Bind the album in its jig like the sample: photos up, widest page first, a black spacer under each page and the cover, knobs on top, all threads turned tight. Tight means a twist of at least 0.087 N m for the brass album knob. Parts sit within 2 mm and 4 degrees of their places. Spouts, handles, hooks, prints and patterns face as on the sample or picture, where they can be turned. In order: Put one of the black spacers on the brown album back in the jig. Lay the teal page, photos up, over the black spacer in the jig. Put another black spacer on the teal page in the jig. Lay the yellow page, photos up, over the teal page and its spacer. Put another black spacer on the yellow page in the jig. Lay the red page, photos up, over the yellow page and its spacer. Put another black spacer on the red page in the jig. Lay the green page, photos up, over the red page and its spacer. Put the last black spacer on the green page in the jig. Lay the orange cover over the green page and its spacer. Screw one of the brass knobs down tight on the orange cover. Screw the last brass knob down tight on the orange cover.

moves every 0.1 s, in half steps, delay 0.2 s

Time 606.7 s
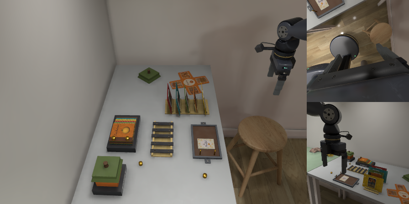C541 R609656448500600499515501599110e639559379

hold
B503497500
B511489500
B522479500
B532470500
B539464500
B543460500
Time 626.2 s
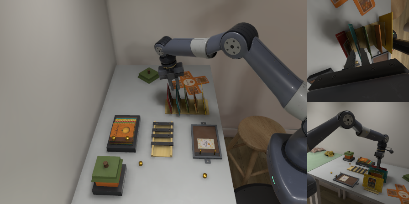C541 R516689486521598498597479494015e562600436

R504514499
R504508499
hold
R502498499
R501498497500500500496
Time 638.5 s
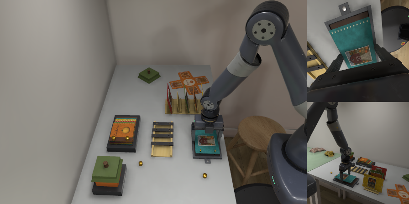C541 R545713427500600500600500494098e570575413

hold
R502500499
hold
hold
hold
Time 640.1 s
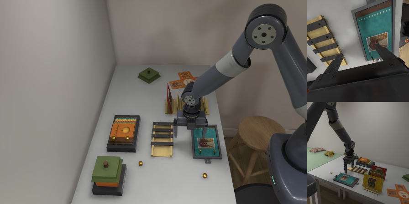C541 R521705425501600500600499494105e565578407

R414512495
R435510494
R459506497
R480502498
hold
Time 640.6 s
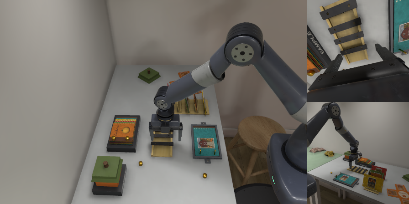C541 R499707424501600500600499494105e554588406

hold
hold
R503498501
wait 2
R502508499
R500516500
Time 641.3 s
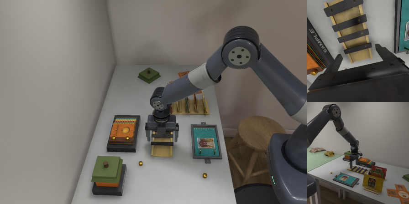C541 R498708424500600500600500494105e554589406

R501524502
R501526502
R500520500
R502512499
hold
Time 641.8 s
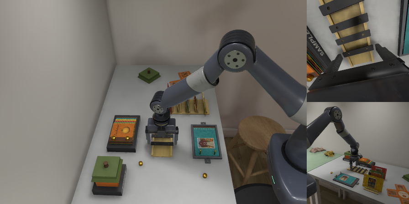C541 R497713424500600500600500494105e552592407

R503500501
R500498500500500500497
hold
R502498499500500500497
hold
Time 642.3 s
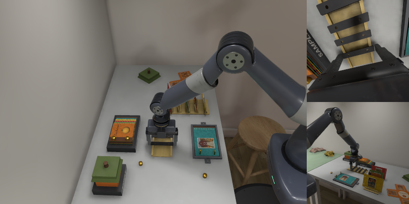C541 R497714424500600500600500494102e551593407

R503498501500500500497
hold
R502498499501500502497
hold
hold
hold
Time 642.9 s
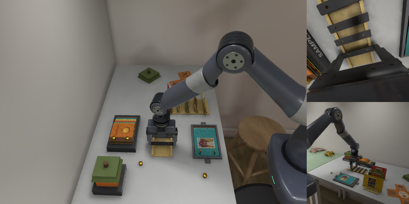C541 R497714424500600500600500494098e551592407

R504492501
R510484499
R527470493
R546460487
R565464481
